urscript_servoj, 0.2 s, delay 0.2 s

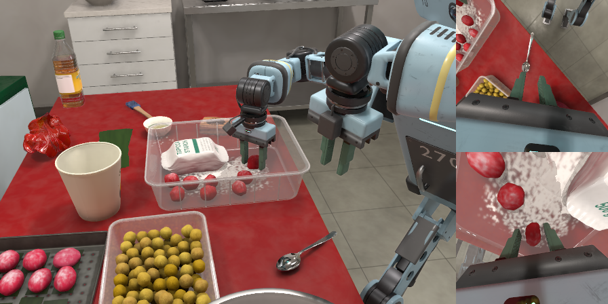R joints -31 66 62 135 80 -95 10, 275 -474 26, 0 0 -100, 23 -97 0, 46. L joints 149 0 -91 82 -58 86 -98, 427 -105 252, -8 -13 -99, 0 99 -13, 26. Torso joints 325. Camera 989 284 656, -55 -67 -50, -76 65 -2
servoj([-0.5404, 1.1447, 1.0743, 2.3578, 1.3915, -1.6575, 0.1725]) # right
rq_move(148) # right
servoj([2.6083, 0.0016, -1.5860, 1.4247, -1.0045, 1.5030, -1.7151]) # left
rq_move(195) # left
set_torso([0.325])

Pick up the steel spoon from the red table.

servoj([-0.5324, 1.1422, 1.0955, 2.3641, 1.4085, -1.6803, 0.1748]) # right
rq_move(138) # right
servoj([2.4443, -0.0311, -1.6718, 1.4805, -1.1074, 1.2948, -1.6904]) # left
